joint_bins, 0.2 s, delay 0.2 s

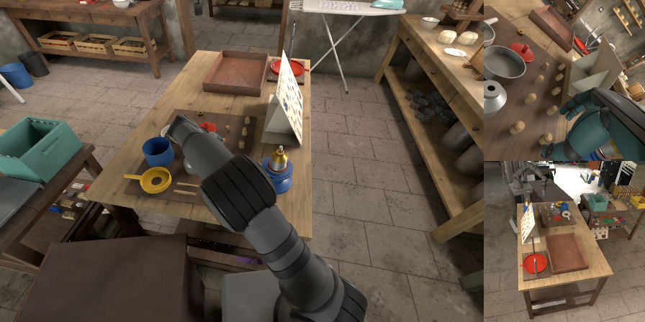R joints -51 40 -27 80 -23 51 79, 553 204 181, -1 -1 -100, 82 -58 0, 49, tips 13 8 105, 18 70 105, 3 71 105. Torso joints 572. Base. Head -6 49. Camera 17 152 741, 66 -7 -75, -10 -99 0

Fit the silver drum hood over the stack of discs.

144 149 144 92 133 124 96 158 128 128 128 128 128 128 128 128 128 128 128 128 128 128 128
